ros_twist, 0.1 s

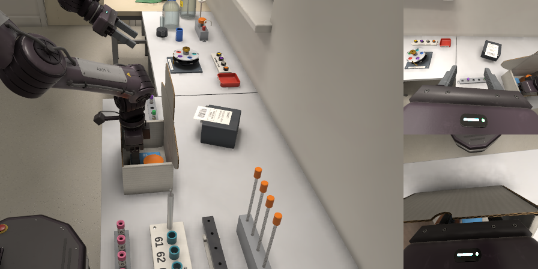R 461 -80 22, 4 0 -100, 0 100 0, 63. L 474 217 259, 81 -11 -58, -13 -99 0, 65. Base. Camera 433 -951 776, 19 77 -60, 98 -19 7

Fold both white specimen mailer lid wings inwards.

right_twist: {linear: {x: 0.005, y: -0.004, z: 0.160}, angular: {x: 0.00, y: 0.00, z: 0.00}}
right_gripper: {position: 0.063}
left_twist: {linear: {x: 0.051, y: -0.087, z: -0.027}, angular: {x: 0.15, y: 0.08, z: -0.78}}
left_gripper: {position: 0.034}
cmd_vel: {linear: {x: 0.000, y: 0.000}, angular: {z: 0.00}}
